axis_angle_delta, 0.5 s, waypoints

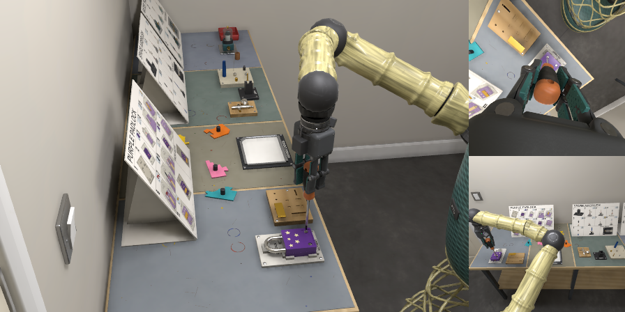R 587 91 201, 0 -1 -100, -62 79 -1, 30. Base. Camera 679 1081 930, 7 -83 -56, -100 -8 -1

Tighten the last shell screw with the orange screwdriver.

position: 0.0 0.0 -1.0; rotation: 0.34 -0.94 -0.06 0.6; gripper: 2.1
base: 0.0 0.0 0.0
